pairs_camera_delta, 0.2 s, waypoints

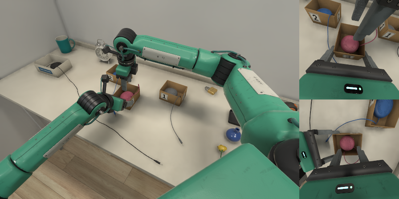R -103 -72 716, -9 64 76, 25 -73 64, 50. L -129 2 732, 31 -6 95, 91 29 -28, 88. Camera 1351, 0 -70 -72

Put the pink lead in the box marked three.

R: position x=+10 y=-12 z=-10 rotation rx=+2.9 ry=+14.0 rz=+19.4 grip=-10 | L: position x=+0 y=+0 z=+0 grip=-5
